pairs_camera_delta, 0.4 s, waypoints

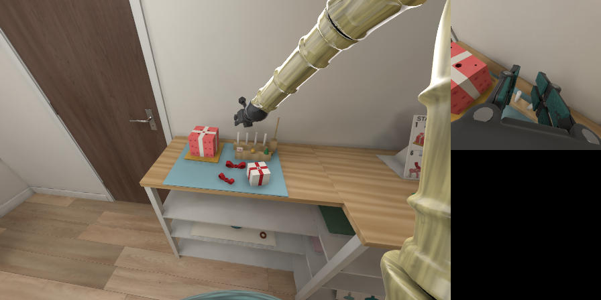R 79 -155 804, -18 -2 98, 98 -11 17, 34. Camera 543, 0 -81 -58

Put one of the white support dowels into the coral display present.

position x=-5 y=+45 z=+53 rotation rx=-0.6 ry=+1.6 rz=+0.5
